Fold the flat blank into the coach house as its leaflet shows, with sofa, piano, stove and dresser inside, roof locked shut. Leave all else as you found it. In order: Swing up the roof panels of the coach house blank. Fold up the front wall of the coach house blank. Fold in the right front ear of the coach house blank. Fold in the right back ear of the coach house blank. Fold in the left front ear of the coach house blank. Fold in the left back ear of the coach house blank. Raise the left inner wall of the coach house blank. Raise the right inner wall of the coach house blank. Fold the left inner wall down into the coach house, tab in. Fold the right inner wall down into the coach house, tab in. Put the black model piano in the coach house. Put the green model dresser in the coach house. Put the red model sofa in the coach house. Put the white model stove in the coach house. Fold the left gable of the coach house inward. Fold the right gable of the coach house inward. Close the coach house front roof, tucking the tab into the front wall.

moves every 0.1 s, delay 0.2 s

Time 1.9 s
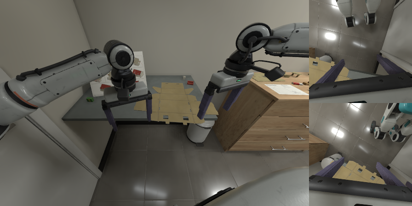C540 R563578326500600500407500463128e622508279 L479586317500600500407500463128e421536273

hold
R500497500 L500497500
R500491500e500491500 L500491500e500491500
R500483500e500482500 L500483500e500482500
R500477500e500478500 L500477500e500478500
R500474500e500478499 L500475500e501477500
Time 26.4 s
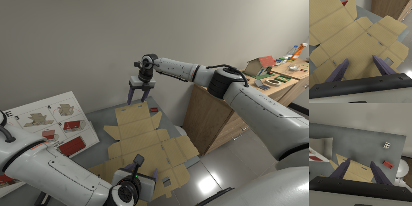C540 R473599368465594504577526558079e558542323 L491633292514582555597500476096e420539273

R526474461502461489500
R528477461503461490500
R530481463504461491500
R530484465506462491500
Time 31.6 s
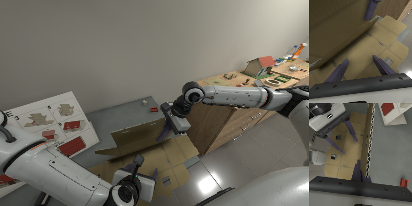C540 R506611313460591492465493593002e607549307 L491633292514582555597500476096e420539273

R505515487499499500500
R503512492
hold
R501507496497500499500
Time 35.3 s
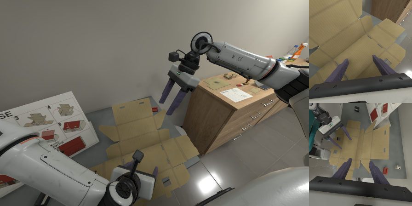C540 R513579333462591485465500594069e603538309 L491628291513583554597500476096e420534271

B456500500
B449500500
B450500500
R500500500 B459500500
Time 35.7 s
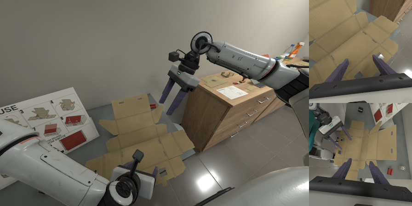C540 R513579333462591485465500594069e603538309 L491628291513583554597500476096e420534272

B472500500
B488500500
hold
hold
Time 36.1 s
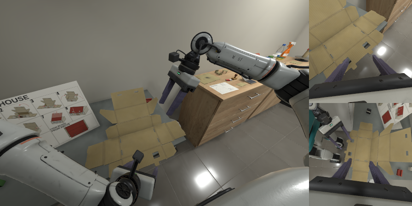C540 R513579333461591486465500594069e603538310 L491628292513583555597500476096e420534273

R500506495502494498497 L495501508499505500493 B499500500
R502511486505485496488 L488500516499510501476
R502520476508475493500 L479501527498517502500e469477482
R502528471510467491490 L473503536496523503460e465478477
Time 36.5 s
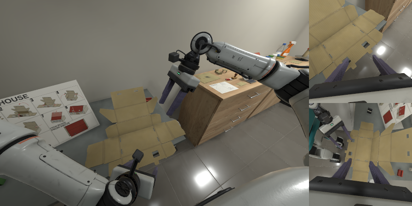C540 R513580332463592485461499592069e603538309 L490629293515583553596500473096e418533271

R502529471511466491500 L472502538496524502480
R503526473510468492500 L474501534497523502500
R503522477509472493493 L479500528497520502482e520463500
R501515485506481495500 L486499520498513501500e524473504
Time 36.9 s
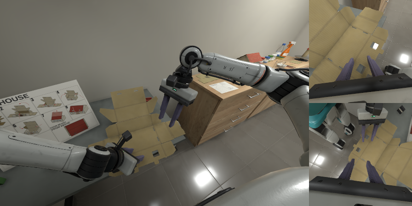C540 R514591321481597487425494565047e599540312 L479630307527586543584501445053e406522263

R499509492503490497500 L491498514500508500500e518484503
R499507493501493498500 L493499510500506501500e503498501
R500507494501492499500 L494500509500505501500e488510498
R500507494502492499500 L495501508499505500500e477520495
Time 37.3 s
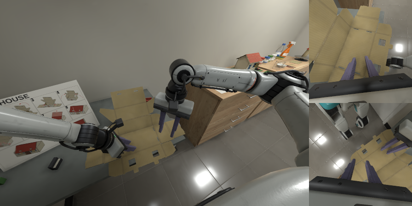C540 R514599313492599493407496537040e594541315 L471629317534588534569501428035e414511264

R499508493502493498500 L495501508499506500500
R499508494502493498500 L493501508499506501500
R500508494502492498500 L493501508499506501500
R500507494502492498500 L493501508500506501500e485523495
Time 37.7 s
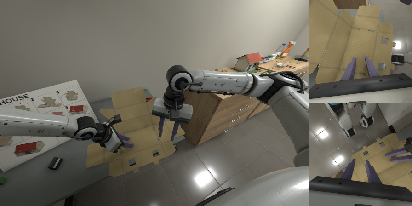C540 R514601311495600494404497527040e592542315 L469629321536588531564501423035e406518262

R498509493502491499497 L492501509500506501491
R492524485503483498500 L488504514499509501500
R487540478503474498500 L486508518498511501500
R483545477502472499500 L490512512499508500500
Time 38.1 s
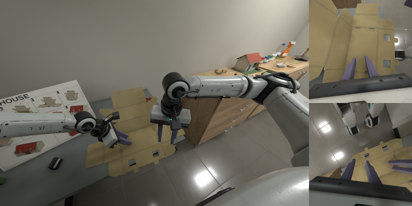C540 R514605308498600497401498514040e590543316 L466630324537589526557501418035e400528260

R483542480500475500500e476520504 L496513505500504500500
R488530486500483501500e484513502 L499510501
R493518493500491501500 L500511500
R495510496500495501500
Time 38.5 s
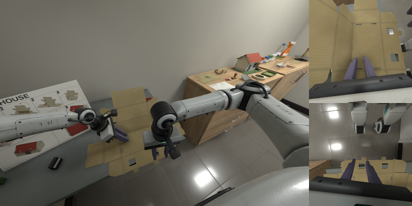C540 R507624298501600500403501475040e579552319 L462633330539590520546499411025e399538260

R497506498500497500500
R499503500499498500500 L500511500
hold
hold
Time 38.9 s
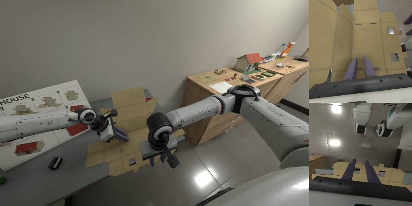C540 R505629296500600500406500465037e576555320 L461633330539590520546500411025e399538261

hold
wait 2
R499500503
hold
hold
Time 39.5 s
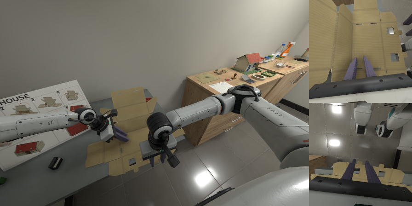C540 R505629296500600500407500464037e576555320 L461633330539590520546500411025e399538261

hold
R499510504 L500503500
R498518507500500500497 L500496500
R499517504 L499495504
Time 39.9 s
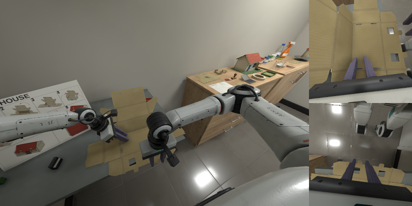C540 R505629296500600500406500465037e576555320 L461633330539590520546500411025e399538261

R500511501 L498497506
L498504504
R499503501500500500481 L499508502
R499502501 L500509501
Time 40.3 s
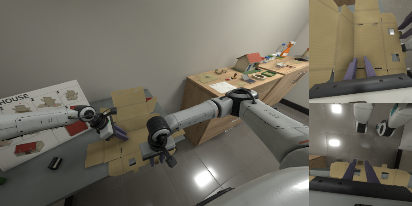C540 R504635298500600500407500465034e576558319 L461632331539590520546500411026e399537261

L500512500
L500512500
hold
hold
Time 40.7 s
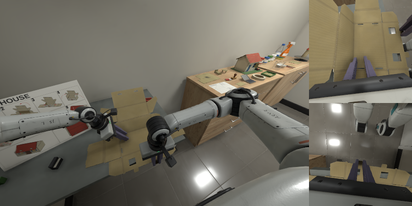C540 R504635298500600500406500465016e576558319 L461633332539590521546500411027e399539261

R501501500500500500519
R501498499
R501499498
R500500499
R500503500
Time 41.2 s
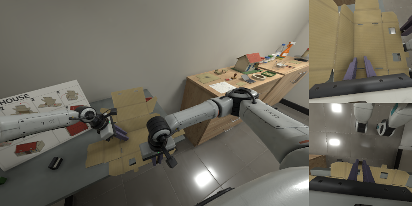C540 R504634298500600501407500464015e576557319 L461633332539590521546500411027e399539261

R500505501
R500504501
hold
hold
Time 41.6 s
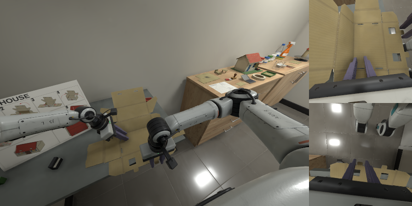C540 R504636297500600500406500465035e576558319 L461633332539590521546500411027e399539261

R500501501499500500480
hold
R499500502
hold
hold
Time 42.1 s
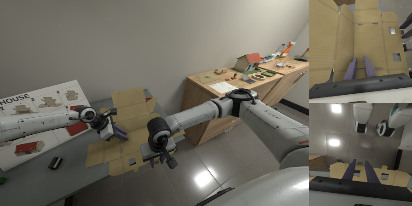C540 R505636297500600500407500465035e576558319 L461633332539590521546500411027e399539261

R499501501500500500500
hold
R499501501500500500493
R499501501500500500504
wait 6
R499497502
R498492503
R498486505
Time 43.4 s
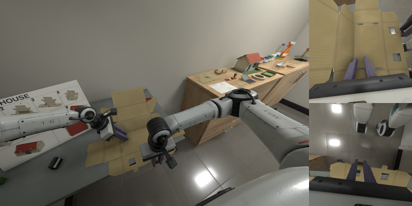C540 R505636297500600500406500465021e576558319 L460633332539590521546500411026e399539261

R497482507
R495479510
R494477514
R492477519
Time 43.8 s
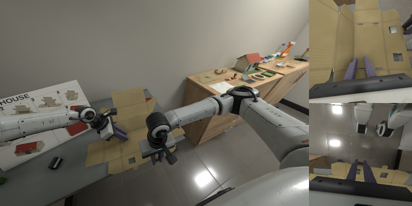C540 R504630298501600499406501465021e576555320 L460633332539590521547500411027e399539261

R490478523
R488481527
R487485530
R486491532
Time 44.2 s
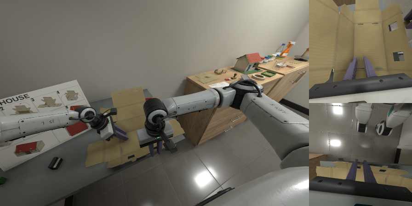C540 R502621304501600499407501465021e575550321 L460633333539590521547501412027e399539261

R486497533
R486503532
R487509531
R488513529
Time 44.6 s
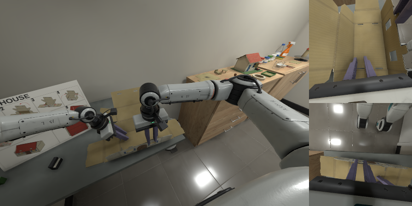C540 R497615317501600499406501465021e572547322 L460633333539590521547501412027e399539261

R489516525
R491517521
R492517517
R494514512
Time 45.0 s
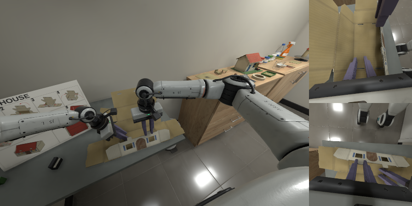C540 R493619329501600499406500465021e567548322 L460633332539590521547501412027e399539261

R496511508
hold
hold
hold
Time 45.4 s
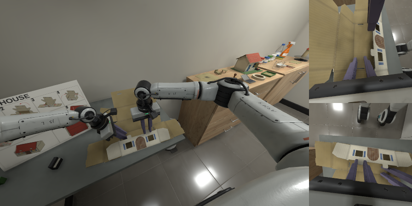C540 R491623333501600499406501465021e564550322 L460633333539590521547501412027e399539261

hold
hold
hold
hold
